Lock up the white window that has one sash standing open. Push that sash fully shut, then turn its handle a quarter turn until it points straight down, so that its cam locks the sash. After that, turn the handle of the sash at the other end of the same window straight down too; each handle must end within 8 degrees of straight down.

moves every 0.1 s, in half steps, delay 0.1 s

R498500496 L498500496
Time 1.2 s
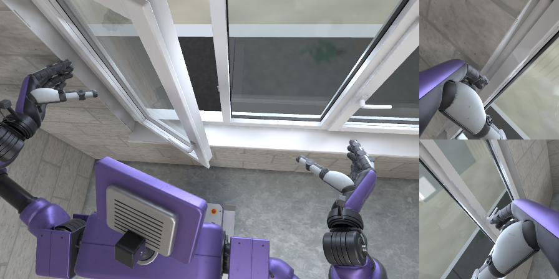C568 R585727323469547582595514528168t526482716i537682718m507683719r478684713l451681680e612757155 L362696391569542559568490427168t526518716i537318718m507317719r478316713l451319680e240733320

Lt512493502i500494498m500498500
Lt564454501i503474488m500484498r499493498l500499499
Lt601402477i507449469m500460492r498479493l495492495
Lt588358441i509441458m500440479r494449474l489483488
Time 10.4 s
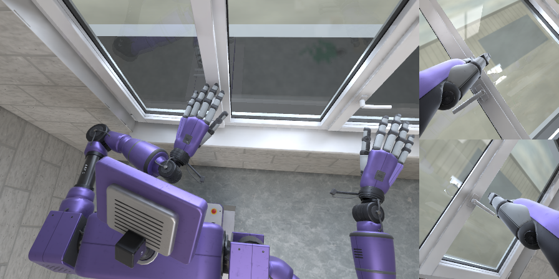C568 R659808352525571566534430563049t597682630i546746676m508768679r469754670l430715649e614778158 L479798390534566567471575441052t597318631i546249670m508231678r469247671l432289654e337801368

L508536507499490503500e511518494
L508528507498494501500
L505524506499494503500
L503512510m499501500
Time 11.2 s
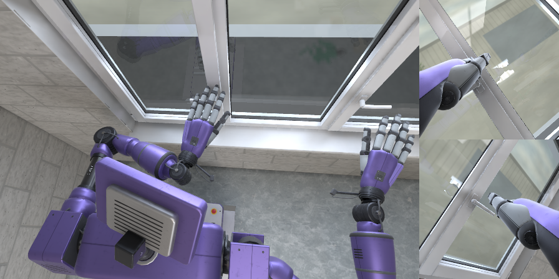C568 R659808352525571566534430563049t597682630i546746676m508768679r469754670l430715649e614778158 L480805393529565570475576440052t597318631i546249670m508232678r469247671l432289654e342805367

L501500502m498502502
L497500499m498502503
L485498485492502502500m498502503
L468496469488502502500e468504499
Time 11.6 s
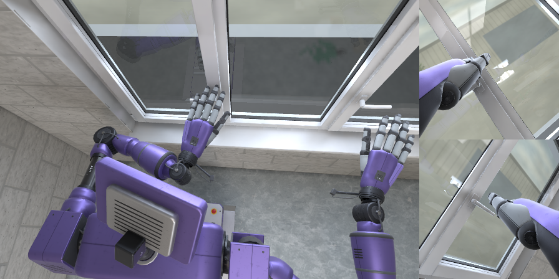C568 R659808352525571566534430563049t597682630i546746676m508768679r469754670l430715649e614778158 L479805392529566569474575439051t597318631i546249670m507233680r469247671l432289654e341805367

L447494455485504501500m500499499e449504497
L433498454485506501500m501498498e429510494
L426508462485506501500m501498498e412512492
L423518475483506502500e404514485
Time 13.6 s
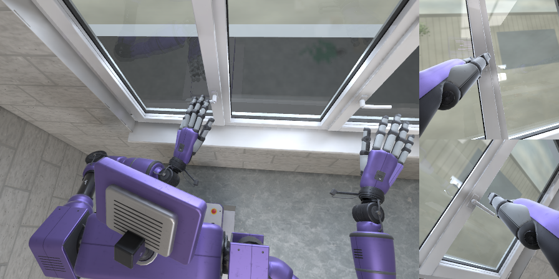C568 R659808352525571566534430563049t597682630i546746676m508768679r469754670l430715649e614778159 L478822386566551556505571429053t597318631i547247667m508231678r468243666l432289654e317842344

L566524492480512466500i499504504m500505506r501511514e518542466
L566524488481514467500r502512514e522538468
L568516487482516466500i499505506r502513514e525534471
L567512485482516466500r502511512e528532472
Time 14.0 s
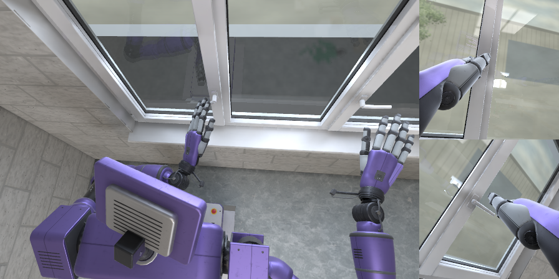C568 R659808352525571566534430563049t597682630i546746676m508768679r469754670l430715649e614778159 L490822385579532553523564427053t597318631i547246665m507232679r468248672l432289654e326855333

L565506482485516467500r502510510e532526474
L563502483486516469500i499507508r502508509e534520480
L563498483488516473500i499508510m501504504e538516482
L561496484489514474500r502507508e540512486
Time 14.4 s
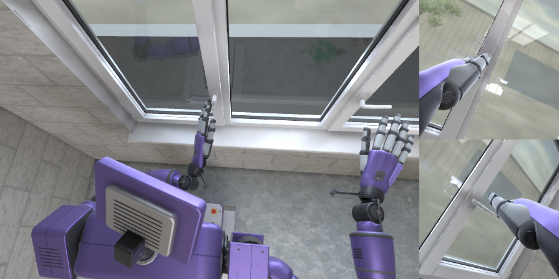C568 R658808352525571566534430563049t597682630i546746676m508768679r469754670l430715649e614778159 L499819383586512550537554424054t597318631i547244664m507232679r469249673l432289654e335863324

L556492486490514476500i499510512m501504505r502507507
L553492488490514481500i499511513r502507507
L548490488492516484500i499512514
L548490488492516489500i498513515r502506506
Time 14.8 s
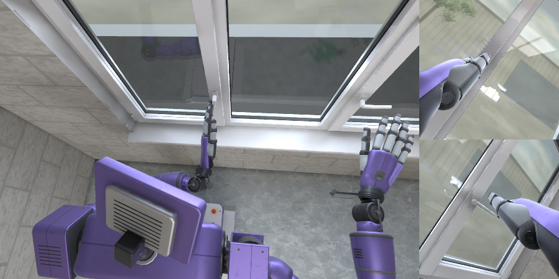C568 R658808352525571566534430563049t597682630i546746676m508768679r469754670l430715649e614778159 L506814382586495550547544424055t597318631i548245664m508231678r469248673l432289654e346867318

L545492487493516490500i498514515
L541494488493516495500i498514516r502505506
L536496488495518498500i498515517e501484527
L535498489i498516517r502505506e493482531
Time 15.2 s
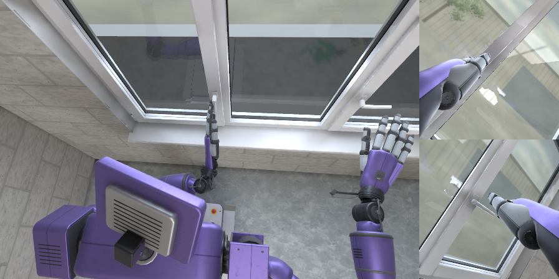C568 R658808352525571566534430563049t597682630i546746676m508768679r469754670l430715649e614778159 L508811382585487551552538423054t597318631i548245665m508231678r469247671l432289654e352868315

L531502490496518505500m500505506e486482530
hold
Li497516517r501506506
Lm501505505
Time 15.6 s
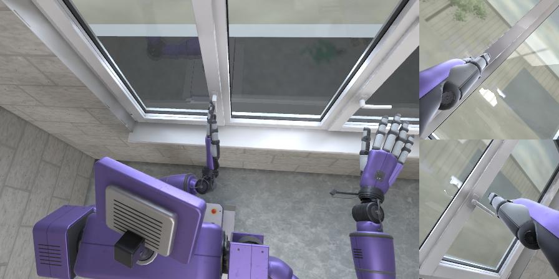C568 R658808352525571566534430563049t597682630i546746676m508768679r469754670l430715649e614778158 L509811382584486552553538424052t597318631i548250670m507230677r469247671l432289654e353868315

R503500501 L525504491496520509500i496514514
R504500516496500502500 L508512489495520516500
R506500533493500504500 L488520486495520521500i495509509m502506507
R506500551488500507500 L471520484i495507507m502506506e415486531
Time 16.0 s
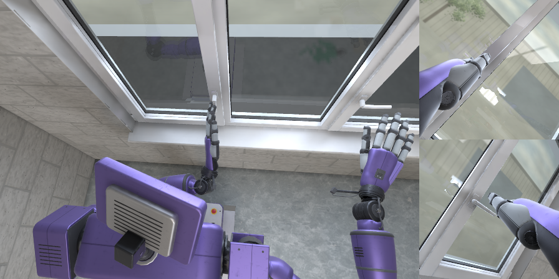C568 R659808356524573564535432564049t597682630i546746676m508768679r469754670l430715649e617775163 L507813380586492550549540423049t597318631i548255676m508232679r470249674l432289654e348869315

R506500558483498507500 L460516476497516508500i495506506r501503503e415488524
R501504549483498507500 L459508461501516506500i498499499r500499499e418490516
R498510535485500506500 L456504446503518505500i502491490m500502502r499495495e416490512
R501520520 L449504437504520507500i503489489m499496496r499495494e400484516
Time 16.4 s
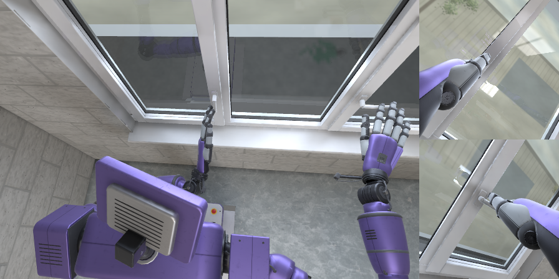C568 R659810366518582554538444574050t597682630i546747675m508768679r469754670l430715649e627759177 L498816372591496542540542419045t597318631i544258679m509237684r470250675l432289654e333868316

R507534514i500504494 L441506434506524508500i503491491m499495495r499496496e383474518
R512546514i500503495 L433506438507526510500m499495495e372464519
R510550515498500501500i500500498 L431506441506526508500e370454519
R504550516494502510500i500499500 L427502443508524507500e372448515
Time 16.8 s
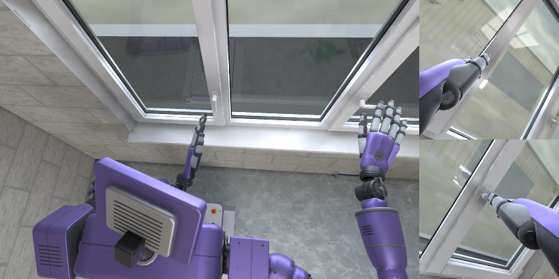C568 R660815370520579559536439570055t597682630i546755665m507771675r469754670l430715649e628767179 L485818358596502527523547415052t597318631i547249670m508232679r469246671l432289654e308863318

R498548517488502520500i501493506 L427500448508524507500e375442511
R492546515483500524500i501492507m500494507 L428500450508524507500e377438506
R498542517478498518500i500492508m499493510 L430500453505522506500e383434500
R497524520482496516500i499488513m498491512 L435498457505520504500e394436497
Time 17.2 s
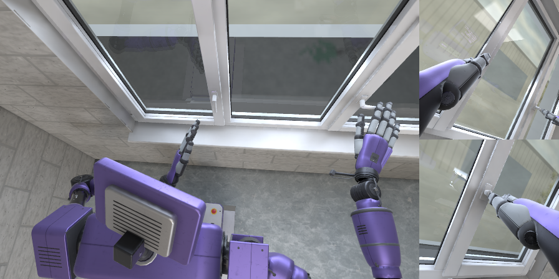C568 R652823372504579562550445567063t597682630i549762652m509778665r469754670l430715649e628771180 L469819346599507513507552415052t597318631i547249670m508232678r469246671l432289654e283852317

R493510522484494517500i498485519m498490513 L442494463505518504500
R489514526483494520500i498482523m497484520 L457498473505514504500
R484512529486494521500i498482524m497484519 L475496482503510501500
R480508531489494522500i497478528m497484519 L491498491
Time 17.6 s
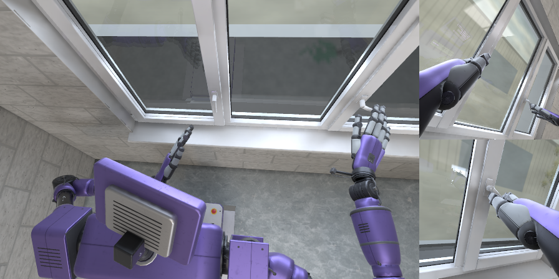C568 R643825374487577563561456566061t597682630i549763651m509775670r469754670l430715649e629770181 L459818339599510505498554416052t597318631i547249670m508232678r469246671l432289654e268843314

R476506531491492521500i496477529m496484518 L499498498500504500500
R468500530492492520500i496476529m497485517
R459490529497492520500i496476529m498486515
R447478528499492519500i497475529m501490510e527474560 L501500497e501496506
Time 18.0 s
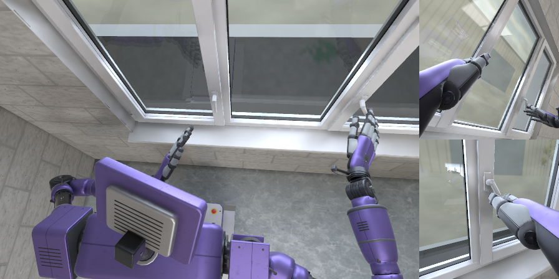C568 R634828376472570566572470563052t597682630i548760656m504760687r469754670l430715649e629773183 L459818339599510503497554416052t597318631i547249670m508232678r469246671l432289654e267842314

R441470526499492519500i497474530m502494506 Le502496508
R440470523498488517500m504501499
R430480517498484517500i503476526m506505496
R419486513496482518500i505480522m507506495
